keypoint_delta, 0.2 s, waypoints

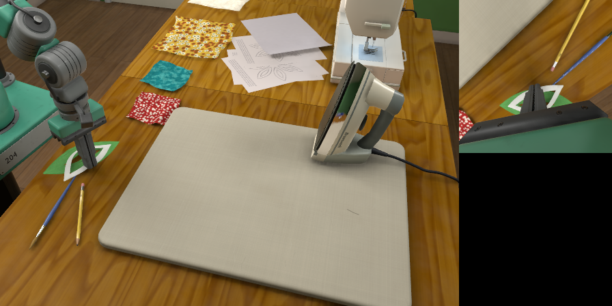R -330 708 753, 0 100 -1, -66 0 -75, 2. Camera 730, 0 67 74, 100 0 0

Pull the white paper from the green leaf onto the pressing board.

R508489520504500505498500498
